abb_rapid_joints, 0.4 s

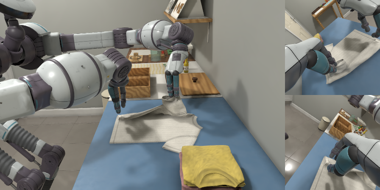R joints 125 51 -88 112 119 -60 -46, 628 -67 79, -3 9 -100, -16 98 9, 25, tips 21 36 153, 30 81 155, 6 81 154. L joints 125 29 -82 74 115 -72 -49, 846 8 116, -1 -1 -100, 3 100 -1, 0, tips 21 -48 155, 30 -65 156, 6 -62 155. Torso joints 278. Base. Camera 911 -921 479, -19 91 -37, 98 19 -5
T_ROB_R: MoveAbsJ [124.8,51.5,-87.7,112.2,118.9,-59.9,-45.9], vmax, fine, tool0;
T_ROB_R: g_MoveTo 24.7;
T_ROB_R: Set_thumb [21.3,35.7,152.9];
T_ROB_R: Set_index [30.0,80.5,155.0];
T_ROB_R: Set_middle [5.8,81.0,154.3];
T_ROB_L: MoveAbsJ [125.4,28.6,-81.8,73.8,115.0,-71.9,-49.3], vmax, fine, tool0;
T_ROB_L: g_MoveTo 0.0;
T_ROB_L: Set_thumb [20.8,-48.3,154.9];
T_ROB_L: Set_index [30.2,-65.1,155.7];
T_ROB_L: Set_middle [5.9,-62.1,155.3];
Set_torso [278.4];
Set_base [0.0,0.0,0.0];

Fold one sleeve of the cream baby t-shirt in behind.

T_ROB_R: g_MoveTo 24.6;
T_ROB_R: Set_thumb [21.3,35.6,152.9];
T_ROB_R: Set_index [29.9,80.0,155.0];
T_ROB_R: Set_middle [5.9,80.8,153.7];
T_ROB_L: MoveAbsJ [124.5,29.6,-81.0,73.6,115.6,-72.0,-50.7], vmax, fine, tool0;
T_ROB_L: Set_thumb [22.1,-64.3,150.2];
T_ROB_L: Set_index [29.3,-54.3,152.0];
T_ROB_L: Set_middle [6.4,-56.9,152.7];
